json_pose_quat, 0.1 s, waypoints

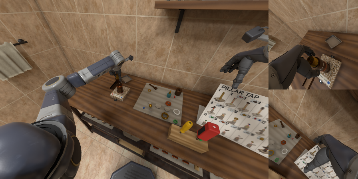R 532 -261 388, 0 0 -100, 100 0 0, 96, tips 15 -12 123, 21 106 124, 4 106 125, -13 107 122, -28 104 102. L 622 326 188, 5 -5 -100, -64 -77 1, 55, tips 15 -11 125, 24 -80 126, 6 -80 126, -10 -42 57, -22 -42 51. Base. Head 18 44. Camera 112 25 614, 68 22 -70, 31 -95 0
{"right": {"position": [0.532, -0.261, 0.388], "rotation": [0.001, -0.707, -0.707, 0.000], "gripper": 0.096, "thumb": [0.015, -0.012, 0.123], "index": [0.021, 0.106, 0.124], "middle": [0.004, 0.106, 0.125], "ring": [-0.013, 0.107, 0.122], "little": [-0.028, 0.104, 0.102]}, "left": {"position": [0.622, 0.326, 0.188], "rotation": [0.017, 0.941, -0.337, 0.032], "gripper": 0.055, "thumb": [0.015, -0.011, 0.125], "index": [0.024, -0.080, 0.126], "middle": [0.006, -0.080, 0.126], "ring": [-0.010, -0.042, 0.057], "little": [-0.022, -0.042, 0.051]}, "base": [0.000, 0.000, 0.000], "head": [0.315, 0.767]}

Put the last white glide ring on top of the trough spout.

{"right": {"position": [0.532, -0.260, 0.388]}, "left": {"position": [0.622, 0.320, 0.215], "gripper": 0.058, "thumb": [0.015, -0.010, 0.125], "index": [0.024, -0.083, 0.126], "middle": [0.006, -0.083, 0.126], "ring": [-0.010, -0.041, 0.062], "little": [-0.021, -0.040, 0.056]}, "base": [0.000, 0.000, 0.001], "head": [0.306, 0.769]}
